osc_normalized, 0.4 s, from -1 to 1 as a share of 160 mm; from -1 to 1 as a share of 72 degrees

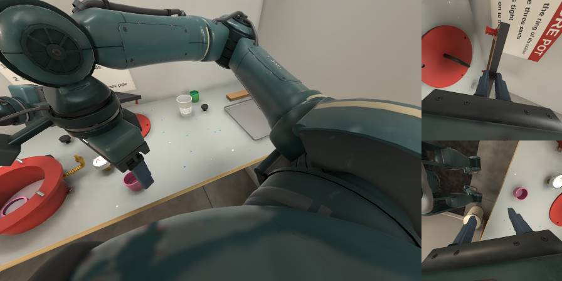R 300 -41 221, 0 1 -100, 96 26 0, 70. L 710 2 199, 53 -76 -38, 20 -32 93, 15. Base. Head -42 47. Camera 89 -53 467, 51 -46 -73, -67 -74 0

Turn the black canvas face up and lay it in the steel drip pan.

[0.000, 0.000, 0.000, 0.000, 0.000, 0.000, -0.27, 0.000, 0.000, 0.000, 0.000, 0.000, 0.000, 0.79, -0.031, -0.035, -0.080, 0.000, 0.000]
